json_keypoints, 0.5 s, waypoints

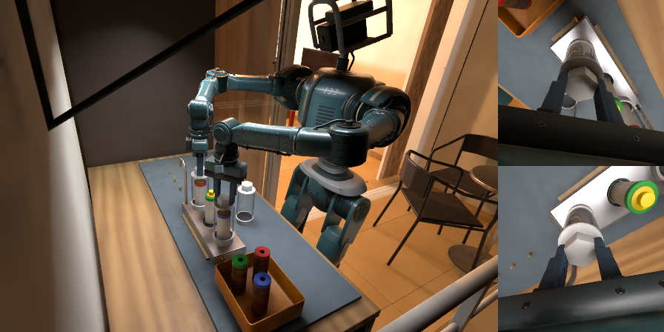R 503 -103 204, 0 0 -100, 35 94 0, 35. L 504 97 204, 0 0 -100, 64 -77 0, 35. Base. Camera 824 744 671, -47 -77 -44, -87 49 7
{"right": {"points": [502.8, -103.4, 324.5, 493.2, -128.9, 204.4, 512.6, -77.0, 204.6]}, "left": {"points": [503.7, 97.2, 324.1, 521.5, 75.8, 204.1, 486.2, 118.6, 204.0]}, "base": [0.0, 0.0, 0.000]}

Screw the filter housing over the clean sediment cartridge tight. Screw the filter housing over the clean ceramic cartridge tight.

{"right": {"points": [504.1, -103.5, 324.5, 493.0, -104.3, 204.6, 512.8, -101.6, 204.4]}, "left": {"points": [504.4, 96.5, 324.1, 500.0, 87.9, 204.0, 507.7, 106.5, 204.1]}, "base": [0.1, 0.1, 0.001]}
